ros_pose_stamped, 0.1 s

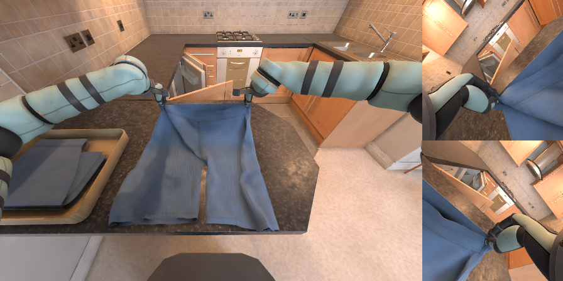R 637 -143 1054, 14 -1 -99, 99 -8 14, 0, tips 16 39 102, 19 47 106, 6 43 104. L 638 194 1054, 14 0 -99, -99 0 -14, 0, tips 11 -40 101, 19 -47 105, 3 -46 104. Base. Head 0 39. Camera 150 0 1363, 69 0 -73, 0 -100 0
right_pose: {position: {x: 0.6371, y: -0.1429, z: 1.0538}, orientation: {x: 0.732, y: 0.677, z: 0.050, w: 0.053}}
right_gripper: {position: 0.0000}
right_thumb: {thumb_x: 0.0157, thumb_y: 0.0391, thumb_z: 0.1023}
right_index: {index_x: 0.0188, index_y: 0.0470, index_z: 0.1058}
right_middle: {middle_x: 0.0064, middle_y: 0.0433, middle_z: 0.1040}
left_pose: {position: {x: 0.6375, y: 0.1943, z: 1.0540}, orientation: {x: -0.704, y: 0.706, z: -0.052, w: 0.050}}
left_gripper: {position: 0.0000}
left_thumb: {thumb_x: 0.0115, thumb_y: -0.0403, thumb_z: 0.1012}
left_index: {index_x: 0.0188, index_y: -0.0465, index_z: 0.1053}
left_middle: {middle_x: 0.0034, middle_y: -0.0458, middle_z: 0.1037}
base: {forward: 0.0000, left: 0.0000, turn_left: 0.000}
head: {pan: 0.002, tilt: 0.680}

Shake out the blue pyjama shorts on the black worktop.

right_pose: {position: {x: 0.6377, y: -0.1432, z: 1.0528}, orientation: {x: 0.732, y: 0.677, z: 0.049, w: 0.051}}
right_thumb: {thumb_x: 0.0179, thumb_y: 0.0677, thumb_z: 0.0833}
right_index: {index_x: 0.0153, index_y: 0.0216, index_z: 0.0915}
right_middle: {middle_x: 0.0043, middle_y: 0.0346, middle_z: 0.0986}
left_pose: {position: {x: 0.6381, y: 0.1945, z: 1.0532}, orientation: {x: -0.704, y: 0.706, z: -0.051, w: 0.049}}
left_thumb: {thumb_x: 0.0174, thumb_y: -0.0664, thumb_z: 0.0839}
left_index: {index_x: 0.0156, index_y: -0.0227, index_z: 0.0919}
left_middle: {middle_x: 0.0036, middle_y: -0.0370, middle_z: 0.0993}
base: {forward: -0.0004, left: 0.0000, turn_left: 0.000}
